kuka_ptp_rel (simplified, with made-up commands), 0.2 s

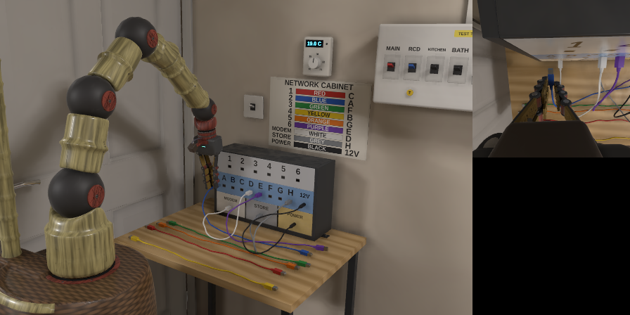R joints -4 18 23 89 -2 41 9, 672 37 149, 16 -1 -99, -6 -100 0, 13. Torso joints 173. Camera -710 -880 678, 83 49 -25, 51 -86 1

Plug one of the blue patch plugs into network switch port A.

PTP_REL {A1 0.21, A2 1.18, A3 -0.01, A4 -1.06, A5 0.18, A6 -0.29, A7 0.14}
GRIP(0.0)
